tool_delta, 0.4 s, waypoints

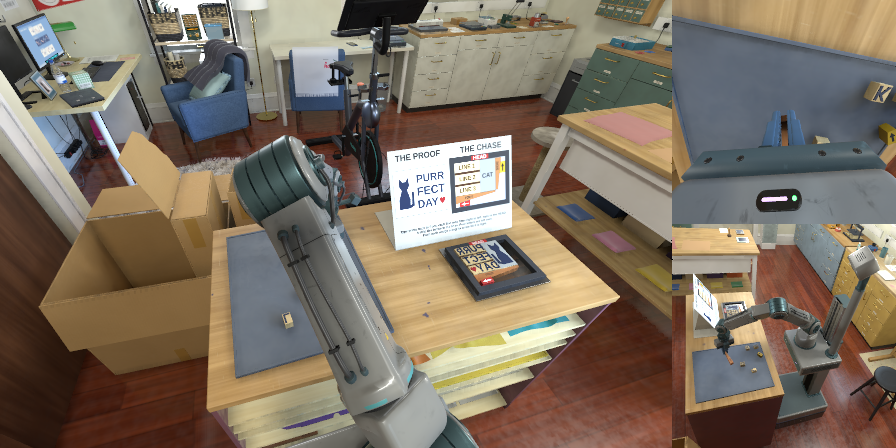R -28 645 620, 0 100 -1, 53 -1 -85, 9. Base. Camera 720, 0 67 75, 100 0 0

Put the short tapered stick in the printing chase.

R599570500500500551491 B500500500
